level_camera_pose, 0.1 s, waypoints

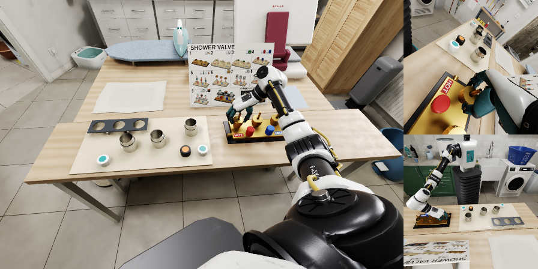R 178 568 544, 0 100 0, -100 0 -6, 42, tips 15 19 124, 24 76 125, 6 76 126, -10 40 66, -21 39 60. Base. Camera 630, 1 78 63, 100 -2 0
R544642386500600500400500494042t500500500i500500500m500500500r500500500l500500500 B500500500

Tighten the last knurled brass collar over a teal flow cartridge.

R544642386501600500403501523023t503536488i498480496m499480494r500500495l502500495
